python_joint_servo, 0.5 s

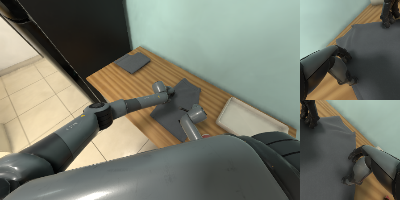R joints -34 13 -11 121 -26 -67 65, 345 -363 829, 0 -1 -100, 63 -78 1, 64, tips 16 6 123, 27 87 125, 6 87 125, -16 87 121. L joints 56 -2 -83 58 41 -35 25, 514 -247 827, 1 -2 -100, -50 87 -2, 63, tips 17 -7 124, 27 -86 125, 6 -87 125, -16 -87 121. Torso joints 748. Base. Head -12 58. Camera 117 -14 1488, 52 -11 -85, -21 -98 0
right.servo_j([-0.595, 0.219, -0.186, 2.110, -0.459, -1.177, 1.136])
right.gripper.move(0.064)
right.move_thumb(0.016, 0.006, 0.123)
right.move_index(0.027, 0.087, 0.125)
right.move_middle(0.006, 0.087, 0.125)
right.move_ring(-0.016, 0.087, 0.121)
left.servo_j([0.979, -0.032, -1.441, 1.019, 0.715, -0.619, 0.443])
left.gripper.move(0.063)
left.move_thumb(0.017, -0.007, 0.124)
left.move_index(0.027, -0.086, 0.125)
left.move_middle(0.006, -0.087, 0.125)
left.move_ring(-0.016, -0.087, 0.121)
torso.move(0.748)
base.move(0.000, 0.000, 0.000)
head.move(-0.211, 1.014)

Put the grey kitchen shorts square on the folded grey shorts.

right.servo_j([-0.592, 0.217, -0.187, 2.079, -0.466, -1.152, 1.148])
left.servo_j([1.017, -0.044, -1.514, 0.977, 0.760, -0.564, 0.481])
left.move_index(0.027, -0.087, 0.125)
